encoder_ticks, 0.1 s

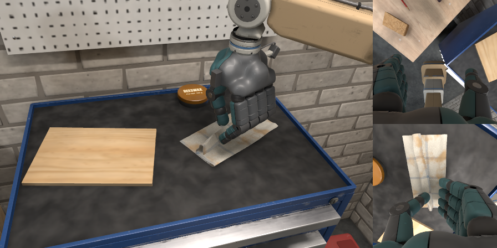R joints 5 64 98 64 -97 -152, 411 -550 1030, 1 -2 -100, -94 34 -2, 21, tips 0 -27 181, 43 20 184, 14 20 184, -14 20 184, -43 20 184. L joints 74 -7 40 10 -108 117, 655 -26 1133, 0 0 -100, 0 -100 0, 156, tips 0 97 180, 43 -93 183, 14 -93 183, -14 -93 183, -43 -93 183. Torso joints 674. Camera 230 3 1456, 38 -70 -61, -87 -50 4
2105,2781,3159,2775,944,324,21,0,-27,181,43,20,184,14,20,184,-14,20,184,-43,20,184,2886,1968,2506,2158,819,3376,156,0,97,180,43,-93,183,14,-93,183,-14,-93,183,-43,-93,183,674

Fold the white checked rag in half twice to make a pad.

2116,2737,3223,2747,893,359,13,0,-21,181,43,17,184,14,17,184,-14,17,184,-43,17,184,2885,1968,2508,2157,819,3376,156,0,97,180,43,-93,183,14,-93,183,-14,-93,183,-43,-93,183,674
